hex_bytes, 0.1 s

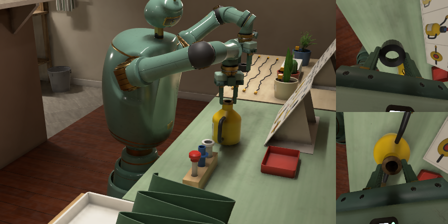R 243 567 1576, 0 100 0, 99 0 12, 45. L 345 489 1828, 0 100 2, 56 1 -83, 54. Base. Camera 743, 0 36 93, 100 1 0

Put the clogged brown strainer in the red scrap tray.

7FA7F774D800800800B288008008008008008009B7800800800
